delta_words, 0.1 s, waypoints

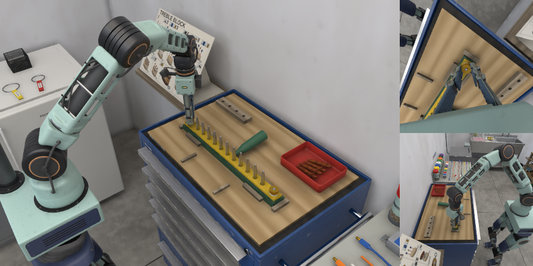R -83 830 1133, 1 100 0, 11 0 99, 25. Base. Camera 905, -4 63 78, 100 6 0

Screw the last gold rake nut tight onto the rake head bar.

R right 0 cw 55 close 24 B500500500
